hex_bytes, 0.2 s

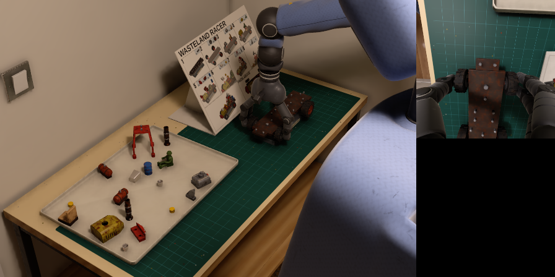R 175 1094 1545, 0 100 0, -81 1 58, 122, tips 0 -73 177, 15 72 178, -15 72 179. Base. Camera 1151, -1 59 80, 100 1 0

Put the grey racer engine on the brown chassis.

8008008008008008002A98008008008008008008007F3801800800800
